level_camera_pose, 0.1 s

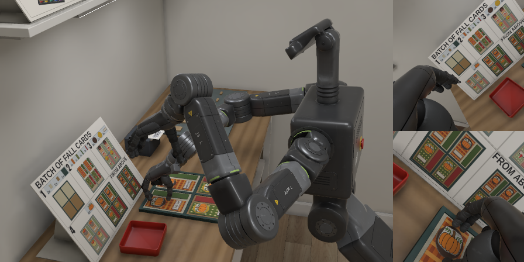R -151 884 1208, 1 100 -1, -98 1 17, 47, tips 15 16 125, 24 77 126, 7 78 126, -10 40 65, -21 39 59. L -109 559 937, 0 100 0, 91 0 -41, 96, tips 15 12 123, 21 -106 124, 4 -106 125, -13 -107 122, -28 -104 102. Base. Camera 1725, -1 47 88, 100 3 0
R462721552501600499402501517047t500500500i500500500m500500500r500500500l500500500 L473640484500600500591500459096t500500500i500500500m500500500r500500500l500500500 B500500500

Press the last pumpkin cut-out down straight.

R468722551507600498402507517048
